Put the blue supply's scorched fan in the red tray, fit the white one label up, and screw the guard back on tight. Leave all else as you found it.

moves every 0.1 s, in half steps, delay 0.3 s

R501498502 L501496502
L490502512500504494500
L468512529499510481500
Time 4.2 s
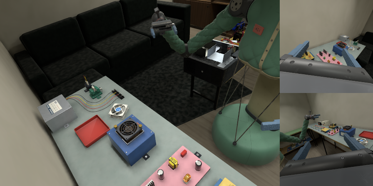C541 R524601480508507401400498492110e576692594 L562595301400507505506513599110e695687317

L445522546499518468500
R501498504 L430528558497524458500
L430530558495524457500
L436526556494522460500e455394431
L442526551493522464500e452396441
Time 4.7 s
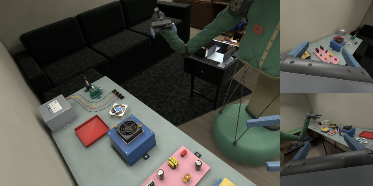C541 R523601480508507401400498492110e576692594 L554599308404523514517511598110e693679310

L447524546491520465500
L447522546489520466500
L445522548489520466500
L438524551487522464500
L435526554484524463500
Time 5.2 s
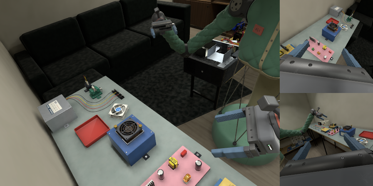C541 R524601480508507401400498492110e576692594 L537607321422556529539507592110e681654294

L433526555480524463495
L426528560476526460500
L421528562472528459483
L421530562472528464500e350456556
L420528560471526468482e366446554
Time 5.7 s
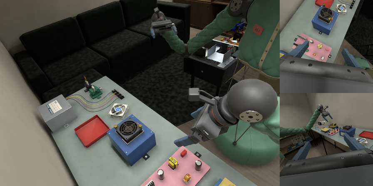C541 R523601480508507401400498492110e576692594 L519615334453582532560503580105e650644295

L424526554471524474500e395420539
L432522547473522478483e415402530
L440520539477518483500e426406530
L449518534482516487488e438418529
L457514527486514490500e445432531
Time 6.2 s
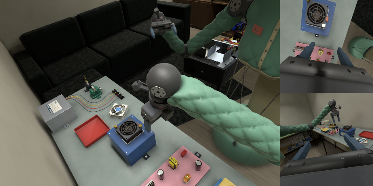C541 R523601480508507401400498492110e576692594 L498624349487598516578500563065e615628306

L466510519487510494494e454450530
L478506515490506497500e463470527
L486502509495504498500e475480520
L495500504
hold
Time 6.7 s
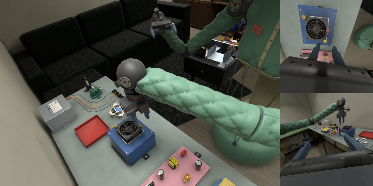C541 R523602480508507401400498492110e576692594 L485628357499600501585500552040e601607313

hold
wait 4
L504496499
L506494498
hold
hold
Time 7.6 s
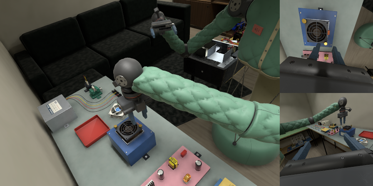C541 R523601480508507401400498492110e576692594 L484629358500600500586500551040e599604315

hold
L501516497500500500497e497496503
L500534496e500492500
L500540496e500498500
Re496502495 L503534497500500500485e495514504
L503522497
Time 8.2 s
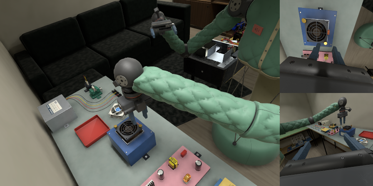C541 R523601480508507401400498492110e576692594 L484630358500600500586500551040e599603314

L502512499
hold
hold
L502496499501500502478
hold
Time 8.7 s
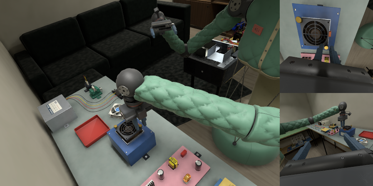C541 R523601480508507401400498492110e576692594 L484638357500600500586500551022e600604313

L504498500
hold
L504498500500494500500
L504498500500458500500
L504498500500420500500
L504498500500398500500
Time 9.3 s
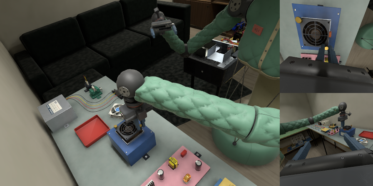C541 R523601480508507401400498492110e576692594 L483638357500600500586500551012e601604313

L504498500500394500500
L504498500500396500500
L504498499500394500500
L504498499500394500500
L504498499500396500500
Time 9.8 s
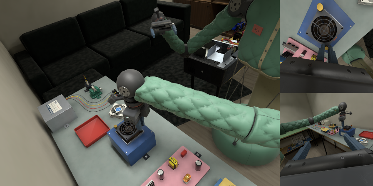C541 R523601480508507401400498492110e576692594 L483638357500600500536500593012e600606313

L504498499500394500500
L504498499500394500500
L504498499500396500500
L504498499500398500500e489508511
L504498499500396500500e495486504
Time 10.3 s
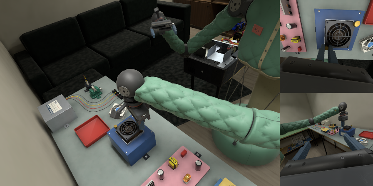C541 R523601480508507401400498492110e576692594 L483638358500600500452500588012e600608314

L506498498500394500500
L505498496500396500500
L506498498500396500500
L506498498500396500500
L506498498499402498510
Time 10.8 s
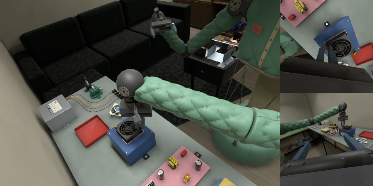C541 R523601480508507401400498492110e577692594 L483638358500600500400500502012e600607314

L506498498499438498500
hold
hold
hold
hold
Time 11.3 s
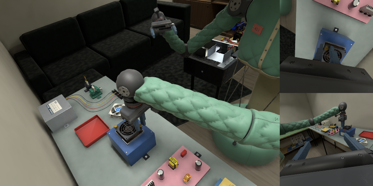C541 R523601480508507401400498492110e577692594 L483638358500600500430500429021e600610314

hold
L504496499500544500500
L504496499500590500500
L504496499501610502500
L502498499501610502500
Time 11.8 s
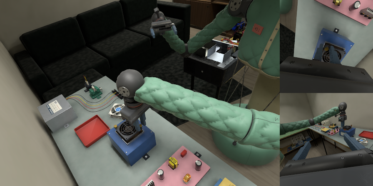C541 R523601480508507401400498492110e577692594 L484638357501600500433500426022e600610314

L502498499500612500500
L502496499500610500500
L504496499500612500500
L504496499500610500500
L502498499500610500500
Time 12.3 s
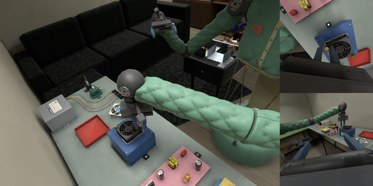C541 R523601480508507401400498492110e577692594 L484638357500600500400500509022e600607314

L502498499500612500500
L504498499500610500500
L504496499500610500500
L502496499500610500500
L502496499502612499500
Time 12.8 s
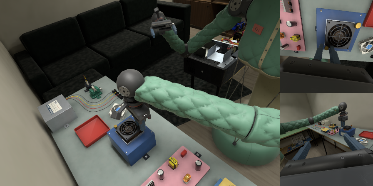C541 R523601480508507401400498492110e577692594 L484638357500600500456500590022e600605313

L502498499502608499500
L504498499500610500500
L504498499500612500500
L502496499500612500500
L502496499500608500500
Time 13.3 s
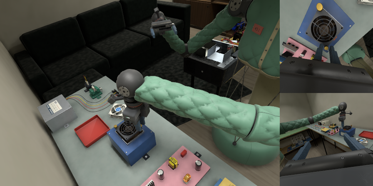C541 R523601480508507401400498492110e577692594 L484638357500600500553500585022e601602313

L502496499500610500500
L502496499502610499500
L502496499502612499500
L504498499500612500500
L504498499500610500500
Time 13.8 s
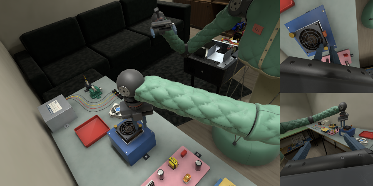C541 R523601480508507401400498492110e577692594 L484638357500600499600500509022e601601312

L503496501500612500500
L503496501500612500500
L502498499500610500500
L504498499500606500500
L504498499500568500500
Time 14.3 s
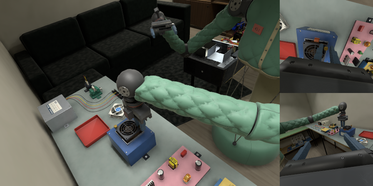C541 R523601480508507401400498492110e577692594 L484638357500600500560500420022e601599312

L502498499500526500500
hold
L502496499500500500478
hold
hold
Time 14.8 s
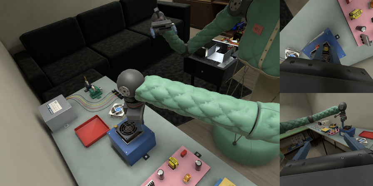C541 R523601480508507401400498492110e577692594 L484638357500600499484500401022e601599312

hold
hold
hold
L504498499500492500500
L504498499500454500500
L504498499500414500500
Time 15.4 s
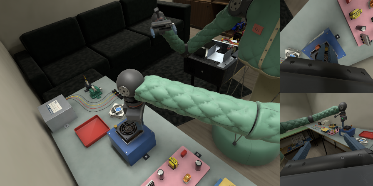C541 R523601480508507401400498492110e577692594 L484638357500600499484499401012e601598312

L504498499501392502500
L504498499501390502500
L504498499500388500500
L504498499500388500500
L504498499500390500500
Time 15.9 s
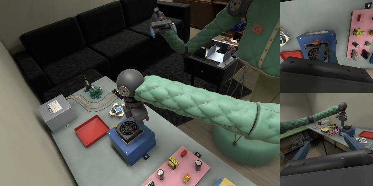C541 R523601480508507401400498492110e577692594 L484638358500600500545500411012e601599312

L504498499500390500500
L503498497500388500500e492502507
L505498496500388500500
L505498496500388500500
L506498498500390500500
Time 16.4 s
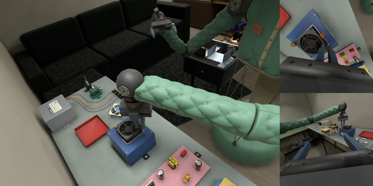C541 R523601480508507401400498492110e577692594 L483638358500600500600500492012e601601313

L506498498500390500500
L506498498500388500500
L507498497500388500500
L507498497500388500500
L507498497499388498500
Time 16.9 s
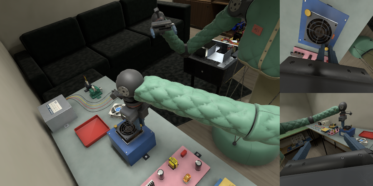C541 R523601480508507401400498492110e576692594 L483638358500600500559500581012e601601313

L508498499499388498500
L508498499499390498500
L508498499499388498500
L506498500500390500500
L506498500500390500500
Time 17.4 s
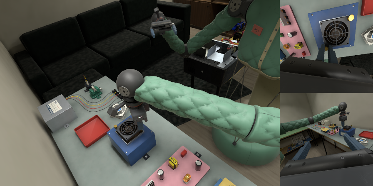C541 R523601480508507401400498492110e576692594 L483638357499600500462500592012e601603313

L506498500502388499500
L506498500502388499500
L506498500502390499500
L506498500502390499500
L504498500500388500500
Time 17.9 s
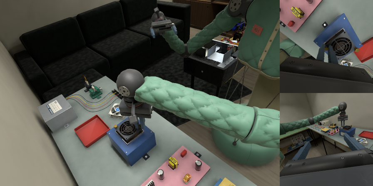C541 R523601480508507401400498492110e576692594 L483638357499600500401500515012e600606313

L504498500500396500510
L504498500500436500500
hold
hold
L502496499502500499500
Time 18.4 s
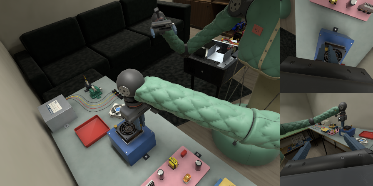C541 R523601480508507401400498492110e576692594 L484638357500600499431500428020e600608314

hold
hold
hold
L504498499500546500500
L504498499500592500500
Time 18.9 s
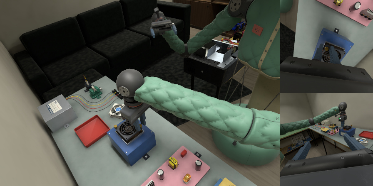C541 R523601480508507401400498492110e576692594 L484638357501600500434500425022e600609314

L502496499501610502500
L502496499501610502500
L504498499500610500500
L504498499500610500500
L502496499500610500500
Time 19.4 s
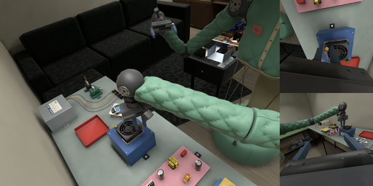C541 R523601480508507401400498492110e576692594 L483638358500600500402500478022e600607314

L502496499500612500500
L502498499500610500500
L504498499500612500500
L504496499500612500500
L502496499500612500500
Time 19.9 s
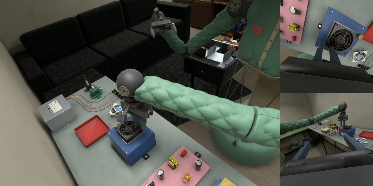C541 R523601480508507401400498492110e576692594 L484638358500600500430500571022e600605313

L502498499502612499500
L502498499502612499500
L504498499500612500500
L504496499500610500500
L502496499500610500500
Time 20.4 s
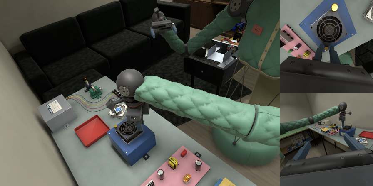C541 R523601480508507401400498492110e576692594 L484638357501600500525500597022e600603313

L502496499501612502500
L503498501502610499500
L502498499500610500500
L502498499500612500500
L504496499500612500500
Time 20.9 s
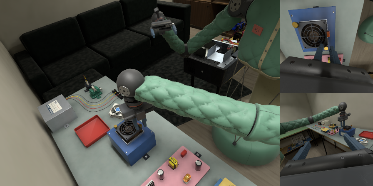C541 R523601480508507401400498492110e576692594 L484638357500600500596500529022e601601312

L504496499500610500500
L502498499500612500500
L502498499500610500500
L503498501500614500500
L502498499500612500500
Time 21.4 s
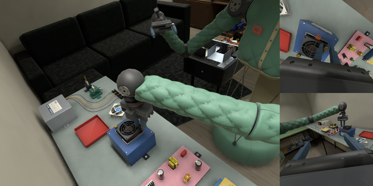C541 R523601480508507401400498492110e576692594 L484638357500600499575500434022e601600312

L502496499499604498500
L502496499500564500500
L502496499500526500500
L504498499
L504496499500500500478
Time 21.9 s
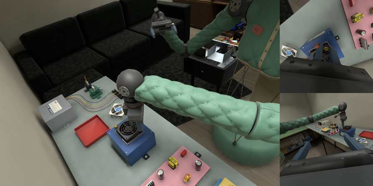C541 R523601480508507401400498492110e576692594 L483638357500600500495500400022e601599312

hold
L502496499
hold
L502498499500492500500
L502498499500454500500
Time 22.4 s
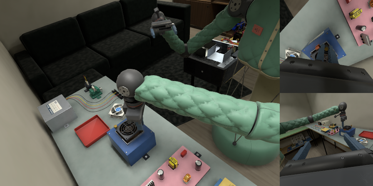C541 R523601480508507401400498492110e576692594 L484638357500600500483500401013e601599312

L502498499500414500500
L502498499501394502500
L502498499501390502500
L502498499500386500500e492502507
Re498502494 L502498499500388500500
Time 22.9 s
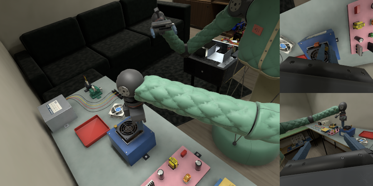C541 R523601480508507401400498492110e576692594 L484638357500600500525500403012e601599312

L502498499500388500500e489510511
Re504496494 L504498499500388500500
L504498499500390500500
L504498499498388501500
L504498499498388501500
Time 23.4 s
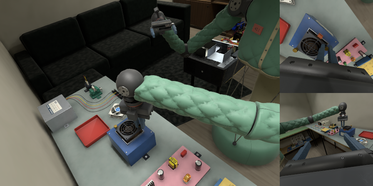C541 R523601480508507401400498492110e576691594 L483638358500600500596500470012e601599312

L504498499500388500500e494502507
L506498498500388500500
L506498498500388500500
L506498498500388500500
L506498498500390500500
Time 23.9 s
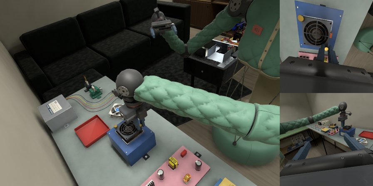C541 R523601480508507401400498492110e576692594 L483638358500600500575500566012e600601313

L506498500500390500500
L506498500500390500500
L506498500500386500500
L506498500500390500500
L506498500500390500500
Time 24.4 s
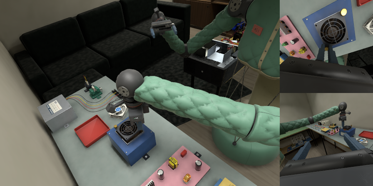C541 R523601480508507401400498492110e576692594 L483638357500600500482500598012e601603313

L506498500499388498500
L504498500502390499500
L505498502502388499500
L504498500500390500500
L504498500500390500500
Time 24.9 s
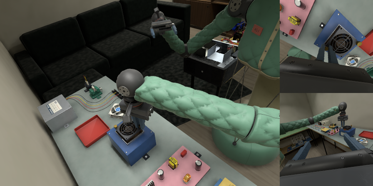C541 R523601480508507401400498492110e576692594 L483638357500600499407500536012e600605313

L504498500502386499500
L504498500502396499510
L503498501500434500500
L503498501500476500500
hold
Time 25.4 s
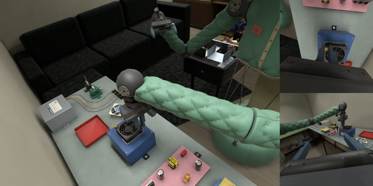C541 R523601480508507401400498492110e576692594 L483638357500600500420500439012e600607314

hold
hold
L504496499500546500500
L504496499500590500500
L502496499500610500500
L502498499502614499500
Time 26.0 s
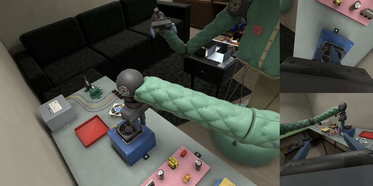C541 R523601480508507401400498492110e576692594 L483638358500600499434500425022e600608314

L504498499502612499500
L504498499500612500500
L504496499500612500500
L502496499500610500500
L502496499501610502500
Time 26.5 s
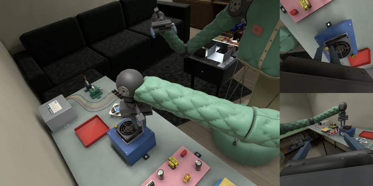C541 R523601480508507401400498492110e576692594 L483638358501600500400501509022e600606314

L502496499501610502500
L504496499500610500500
L504498499499610498500
L502498499500610500500
L502498499502612499500
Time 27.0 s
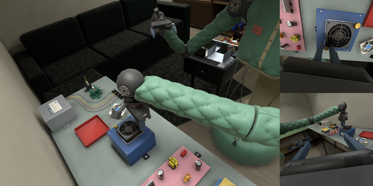C541 R523601480508507401400498492110e576692594 L483638357500600500456500590022e601604313

L504496499502610499500
L502496499500612500500
L502496499500612500500
L502498499500610500500
L504498499500610500500
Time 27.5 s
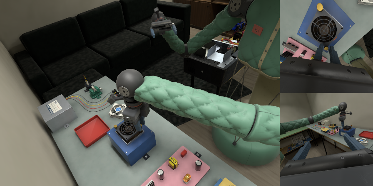C541 R523601480508507401400498492110e576692594 L484638357501600500553500585022e601602313

L504498499500612500500
L502496499502612499500
L503496501502610499500
L503498501500610500500
L504498499500610500500
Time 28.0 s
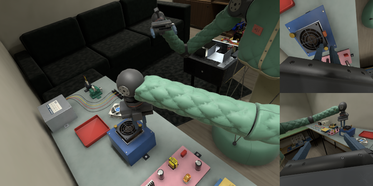C541 R523601480508507401400498492110e576692594 L484638357500600499600500498022e601600312

L504498499500612500500
L502496499500610500500
L502496499500612500500
L502496499500606500500
L504498499500568500500
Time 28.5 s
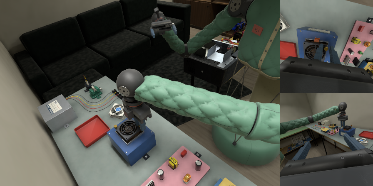C541 R523601480508507401400498492110e576692594 L484638357500600500552500414022e601599312

hold
hold
L502496499500500500478
hold
hold
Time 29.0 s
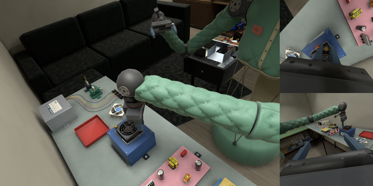C541 R523601480508507401400498492110e576692594 L484638357500600500483500401022e601599312

hold
hold
hold
L502498499500492500500
L502498499500454500500
L502498499501414502500
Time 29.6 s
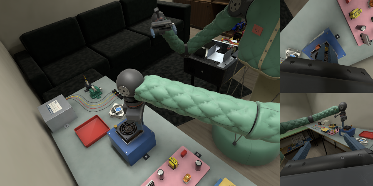C541 R523601480508507401400498492110e576692594 L484638357500600499483499401012e601598312

L502496499501394502500
L502496499500388500500
L502496499500390500500
L502498499500388500500e492502507
Re498500494 L504496499501388502500
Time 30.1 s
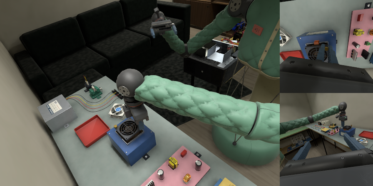C541 R523601480508507401400498492110e576692594 L483638358500600500536500407012e601599312

L503496497498390501500e494508507
Re505496496 L504496499498388501500
L504496499500388500500e489518511
L504496499500388500500
L504496499500388500500
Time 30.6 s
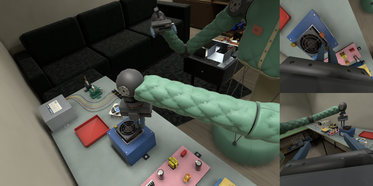C541 R523602480508507401400498492110e575692594 L483638358500600500600500490012e601599312

L504496499500386500500
L506498498500388500500
L506496498500388500500
L506496498500388500500
L506496498500390500500
